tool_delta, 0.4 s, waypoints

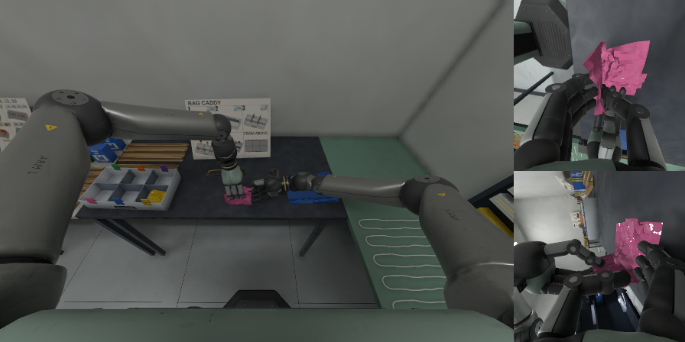R -43 596 420, -98 21 0, 21 98 0, 19, tips 0 27 111, 23 64 147, 0 64 147, -23 63 147. L -76 594 395, 14 98 -15, 0 15 99, 0, tips 0 9 145, 23 -12 147, 0 -8 146, -23 -9 147. Base. Head 0 49. Camera 1428, 0 75 66, 100 0 0

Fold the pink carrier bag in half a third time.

R500501500500500500502t500500500i500502500m500502499r500503499 L502525504516500498500t500498499i500500500m500502499r500499500
